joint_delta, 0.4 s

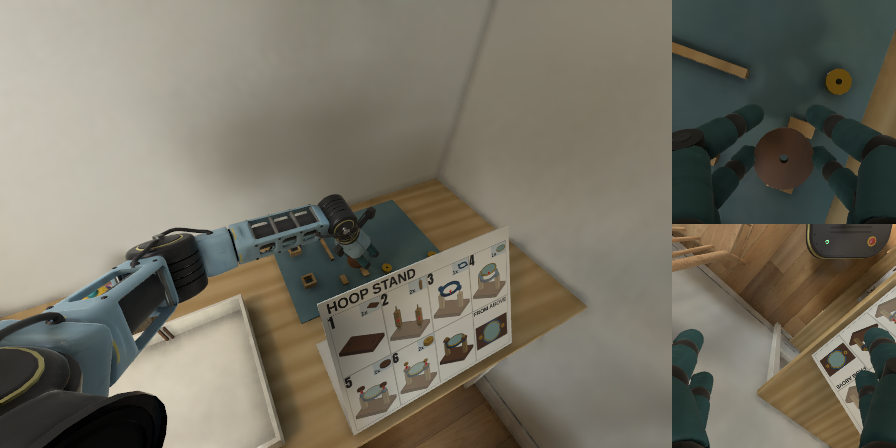R joints -31 83 61 131 -74 115 129, 308 -361 370, 0 0 -100, 0 100 0, 112, tips 19 -66 131, 19 66 131, -19 66 131, -19 -66 131. L joints 53 30 -68 77 -128 61 -71, 596 128 76, 35 -18 -92, -43 -90 1, 29, tips 19 23 131, 19 -22 131, -19 -28 133, -19 28 132. Torso joints 779. Base. Head 20 46. Camera 130 26 681, 65 24 -72, 34 -94 0

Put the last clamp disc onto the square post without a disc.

R500501500500500500500500 L483620566655425675873501t500500500i500500500m500520494r500481494 B500500500 E500500
